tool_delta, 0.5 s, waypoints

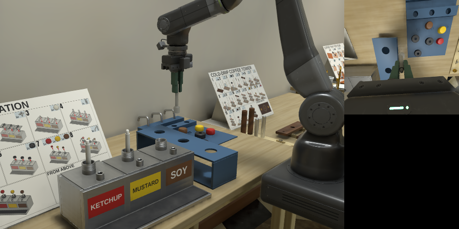R 19 270 1266, 0 100 1, 68 -1 73, 11. Base. Camera 503, 0 28 96, 100 -1 0

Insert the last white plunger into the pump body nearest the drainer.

R390335475501500500497
